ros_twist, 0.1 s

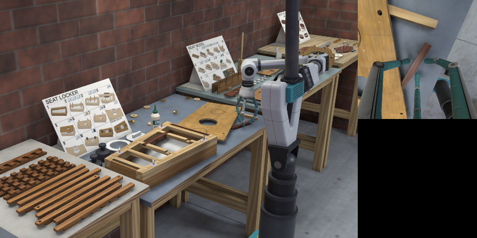R 386 -372 24, 1 0 -100, -97 26 -1, 46, tips 0 -30 200, 25 14 200, -25 14 200. Base. Camera -669 1716 971, 54 -76 -37, -81 -58 1

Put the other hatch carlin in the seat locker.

twist: {linear: {x: 0.006, y: -0.008, z: -0.006}, angular: {x: 0.00, y: 0.00, z: 0.00}}
gripper: {position: 0.048}
thumb: {thumb_x: 0.000, thumb_y: 0.000, thumb_z: 0.000}
index: {index_x: 0.000, index_y: 0.000, index_z: 0.000}
middle: {middle_x: 0.000, middle_y: 0.000, middle_z: 0.000}
cmd_vel: {linear: {x: 0.000, y: 0.000}, angular: {z: 0.00}}
